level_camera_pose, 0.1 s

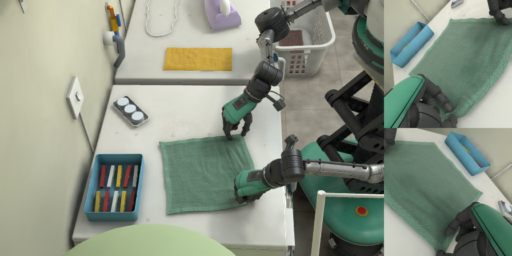R 62 1150 999, 0 100 0, -92 0 -38, 14, tips 15 27 124, 15 68 125, 6 44 74, -10 40 66, -22 39 59. L 81 1152 774, 0 100 0, 95 0 -30, 0, tips 16 -38 121, 17 -57 122, 6 -43 72, -10 -40 64, -21 -39 57. Camera 1166, -5 74 67, 100 7 0
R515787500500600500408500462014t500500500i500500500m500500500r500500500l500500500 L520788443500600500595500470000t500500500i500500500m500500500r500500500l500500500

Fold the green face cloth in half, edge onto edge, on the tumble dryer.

R515788500501600500407501462007t500505500i500496500r500501500 L519788443500600500596500471000t502477490i503522490m500500497r500500498l501499498
